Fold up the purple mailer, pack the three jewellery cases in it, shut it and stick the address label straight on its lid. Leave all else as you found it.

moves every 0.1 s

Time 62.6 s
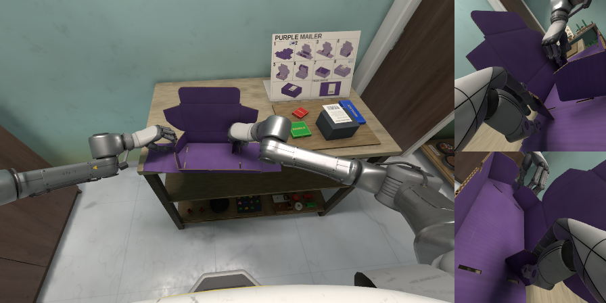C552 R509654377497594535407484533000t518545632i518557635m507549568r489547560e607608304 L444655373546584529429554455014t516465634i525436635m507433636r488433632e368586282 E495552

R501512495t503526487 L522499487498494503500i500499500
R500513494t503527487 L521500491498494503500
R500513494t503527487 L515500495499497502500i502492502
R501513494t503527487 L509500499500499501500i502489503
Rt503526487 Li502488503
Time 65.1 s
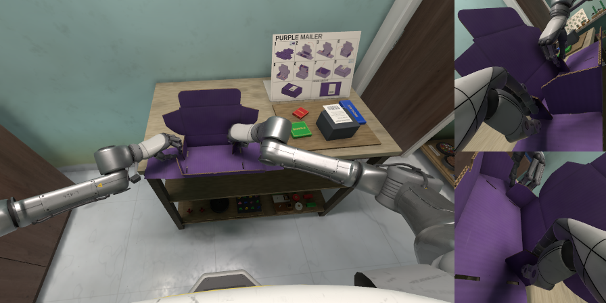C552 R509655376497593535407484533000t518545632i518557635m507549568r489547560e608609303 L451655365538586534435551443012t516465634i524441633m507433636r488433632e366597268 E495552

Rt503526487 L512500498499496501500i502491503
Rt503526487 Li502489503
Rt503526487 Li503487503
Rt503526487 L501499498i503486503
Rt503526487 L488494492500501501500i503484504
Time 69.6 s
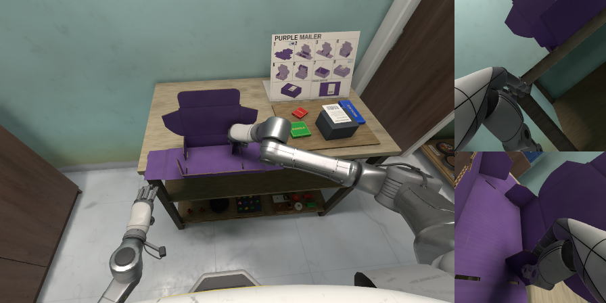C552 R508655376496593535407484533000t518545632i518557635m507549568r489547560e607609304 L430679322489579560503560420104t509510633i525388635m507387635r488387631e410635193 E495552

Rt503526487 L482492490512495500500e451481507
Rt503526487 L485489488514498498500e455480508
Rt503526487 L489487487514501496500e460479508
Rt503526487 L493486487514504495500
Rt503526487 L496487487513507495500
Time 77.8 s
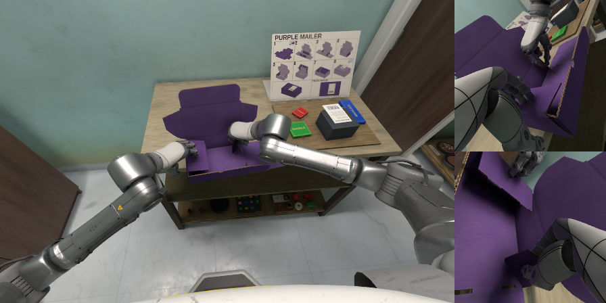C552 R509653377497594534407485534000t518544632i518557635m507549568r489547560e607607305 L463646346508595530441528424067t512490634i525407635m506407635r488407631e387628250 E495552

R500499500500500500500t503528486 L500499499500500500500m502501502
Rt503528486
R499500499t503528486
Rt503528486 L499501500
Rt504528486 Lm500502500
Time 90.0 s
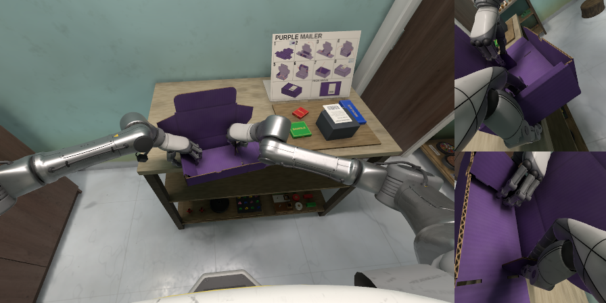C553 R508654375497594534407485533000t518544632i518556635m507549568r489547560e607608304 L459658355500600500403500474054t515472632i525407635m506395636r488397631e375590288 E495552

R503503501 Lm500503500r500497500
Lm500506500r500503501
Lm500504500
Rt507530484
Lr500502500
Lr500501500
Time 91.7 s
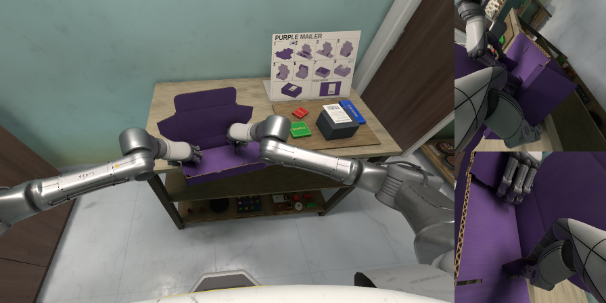C553 R508654375497594534407485533000t518544632i518556635m507549568r489547560e607608304 L459657354491595529404499473052t515472632i525407635m506399636r488396632e373598279 E495552

hold
Lr501514500
Lr500515501
Rt508530484 Lr500515500
Rt508530484 Lr500512500
Rt508530484 Lr500513499
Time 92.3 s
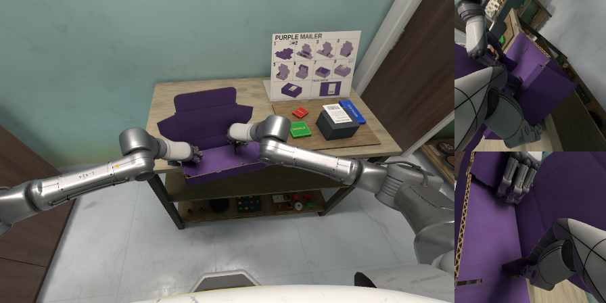C553 R508654375497594534407485533000t518544632i518556635m507549568r489547560e607608304 L459657354491595529404499473052t515472632i525408635m506399636r488412632e373598279 E495552

Rt508531484 Lr500513498
Rt508531484 Lr500514497
Rt508531484 Lr500514497
Rt508531483 L498500499r501512498
Rt508531484 Lr501511498
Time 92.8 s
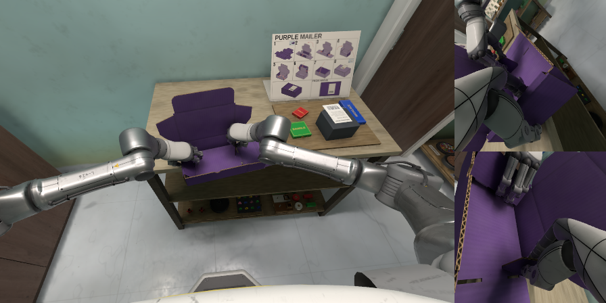C553 R508654375497594534407485533000t518544632i518556635m507549568r489547560e607608304 L459657354491595529403499474051t515472632i525411635m506399636r488422631e373598279 E495552

Rt508531484
Rt508531484
Rt508531483 Lt499505502i500502500m500501500r500499500
Rt508531483 L498501499498500499500t500502502i500505500m500504500r500499500
Rt508531483 L497501500495499498500i500505500
Rt508531483 L497502500493499498500t500497500i500500501m500505499
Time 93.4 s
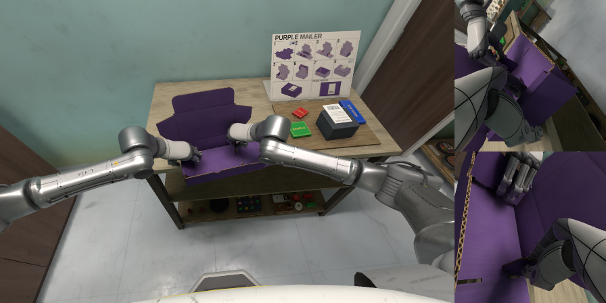C552 R508654375497594534407485533000t518544632i518556635m507549568r489547560e607608304 L459657354493596526403500474051t514474634i525413635m506402636r489421631e373597280 E495552

Rt508531483 L498502500493500498500t501497500i500499500m500505500r500501500
Rt508531483 L498502500493500498500t501497500m500505500r500501500
Rt508531483 L497503500493499498500t500497500m500505500r500501500
Rt508531483 L497503501492499499500t500497500m500505500r500501500e501490510
Rt508531483 L498502501492499499500t500497500m500505500r500501500
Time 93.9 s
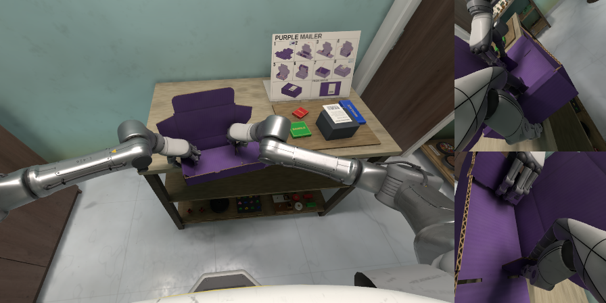C552 R508654375497594534407485533000t518544632i518557635m507549568r489547560e607608304 L458657354497599514403501474043t515470634i525412635m506409635r489419631e373592284 E495552

Rt508531483 L498503500493499498500m500505500r500501500
Rt508531483 L497503500493499498500t500497500m500505500r500501500
Rt508531483 L497503500492499498500m500505500r500501500
Rt508531483 L497503500493500498500t500498500m501500500r500501500
Rt508531483 L498503500495500499500t500497500r500501500
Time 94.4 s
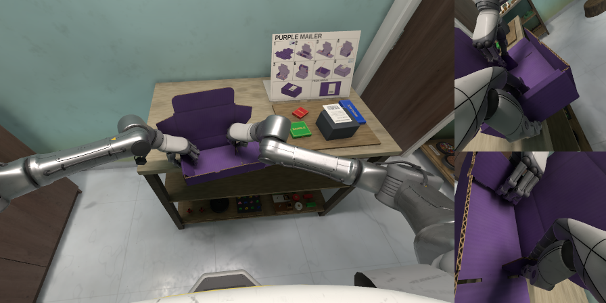C552 R508654375497594534407485533000t518544632i518557635m507549568r489547560e607608304 L458657354502600502404502473037t516466634i525412635m506414636r489417631e373589287 E495552

Rt509531483 L498502499r500501500
Rt509531483 L498502498499499499500t500497500r500501500
Rt509531483 L498501498500499498500t500497500r500501500
Rt509531483 L497501499501500497500r500501500
Rt509531483 L498500499501500496500t500497500r500501500
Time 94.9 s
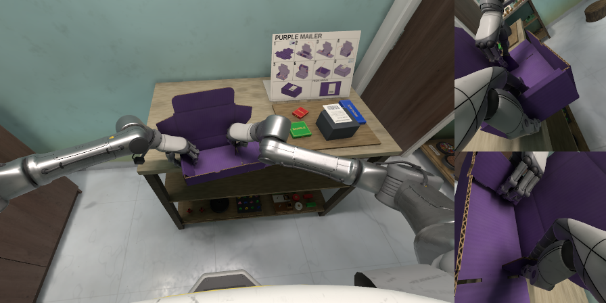C553 R508654375497594534407485533000t518544632i518556635m507549568r489547560e607608304 L458658354506600502404506473034t516462634i525412635m507412636r489415631e373590286 E495552

Rt509531483 L498499499501499496500r500501500
Rt509531483 L498499498500499497500t500497499i500503500m499502500
Rt509531483 L499499498501500496500t501484494i499511499m499506499r500503499
Rt509531483 L499499499501500496500t503473487i499518497m499511497r500505499
Rt509531483 L499499499501500496500t503470485i499519497m500512497r500506499
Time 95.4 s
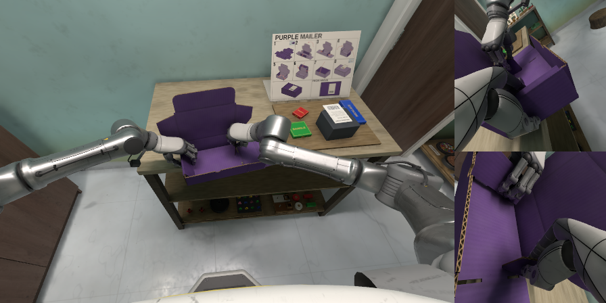C553 R508654375497594534407485533000t518544632i518556635m507549568r489547560e607608304 L457657354513599503405513473026t517457633i525415635m506415635r489415631e371590283 E495552

Rt509531483i506473486 L500498499501500496500t502473487i499518497r500506499
Rt509531483 Lt502475489m500510498r500507499
Rt509531483 Lt501476489i498518497
Rt509531483 Lt501476489
Rt509531483 Lt501476488
Rt509531483 Lt501476488
Rt509531483 Lt501476488
Rt509531483 Lt501476488
Rt509531483 Lt501476488
Rt509531483 Lt500476489r500507499
Rt509531483 Lt500476489
Rt509531483 L500499499t500477489
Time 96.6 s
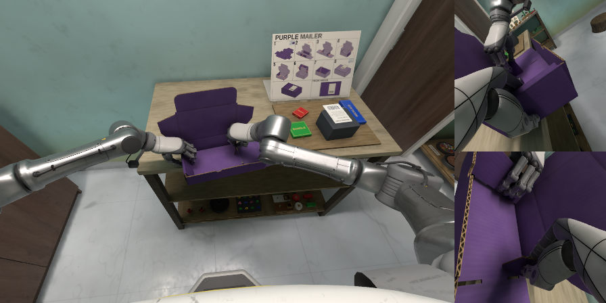C553 R508654375497594534407485533000t518544632i518557635m507549568r489547560e607608304 L457657354516599504405517473023t518455632i525417635m506416635r489417631e371591282 E495552

Rt509531483 Lt500477489
Rt509531483 Lt500477489
Rt509531483 L500498499t500477489
Rt509531483 Lt499477489
Rt509531483 Lt499477489i499517496
Rt509531483 L500499499500499499500t499477489
Rt509531483 L500499499501499497500t499477489
Rt509531483 L499499499502499495500t499477489
Rt509531483 L499499499502499495500t498477489
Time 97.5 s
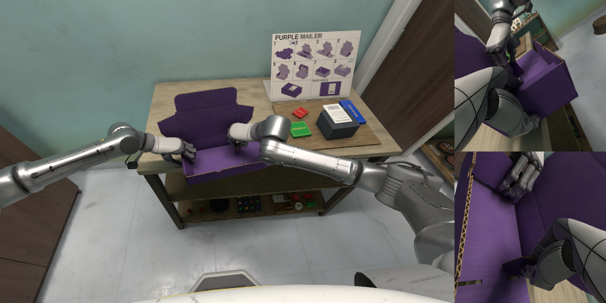C553 R508654375497594534407485533000t518544632i518557635m507549568r489547560e607608304 L457657354520598505406520473022t518455632i525417635m506416635r489417631e370591281 E495552

Rt509531483 L500498499501500495500t498478489
Rt509531483 L500498499501500495500t498478490
Rt509531483 L500499499502499495500t498478490
Rt509531483 L500499499502499495500t498478490
Rt509532483 L500498499501499495500t498478490
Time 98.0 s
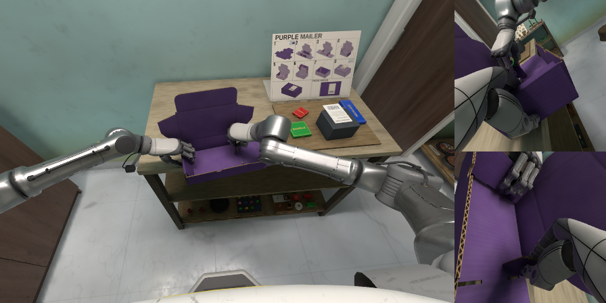C553 R508654375497594534407485533000t518544632i518557635m507549568r489547560e607608304 L458657354527596508408528473022t518455632i525417635m506417635r489417631e369593278 E495552

Rt509532483 L500498500501500495500t497478490
Rt509531483 L500499500502500495500t497478490m500509497e500503497
Rt509532483 Lt497478490
Rt509532483 Lt497479490
Rt509532483 Lt497479491
Rt509532483 Lt496479491
Rt509532482 Lt496479491
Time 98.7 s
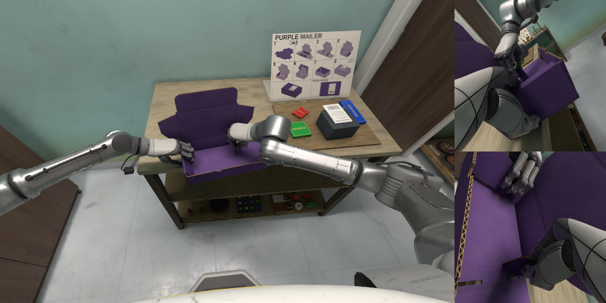C553 R508654375497594534407485533000t518544632i518557635m507549568r489547560e607608304 L458657354532594509409533474022t518456632i525418635m507417635r489417631e369594277 E495552

Rt509532482 Lt496479491
Rt509532482 Lt496479491
Rt509532483 Lt496479491
Rt509531483 Lt496479491r500507498
Rt509531483 L500499500500500499500t496479491
Rt509532482 L499500503500502499500t496479491
Rt509532482 L498501505500503500500t495479491
Rt509532482 L498501507500503500500t495479491
Rt509532483 L497501508500504499500t495479490m500508498
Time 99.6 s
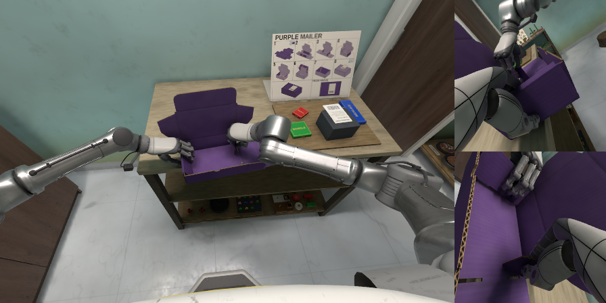C553 R508654375497594534407485533000t518544632i518557635m507549568r489547560e607608304 L457658356532594507408533478022t518456632i525418635m507418635r489418631e371595279 E495552

Rt509531483 L497501509501505499500t495478490i499515497
Rt509531483 L497500509501505499500t495479490
R501503499t509531483 L498498508500505499500t495479491
R501504499t509531483 L498498507500504500500t494479491
R502505499t509531483 L499499506500503500500t494479491
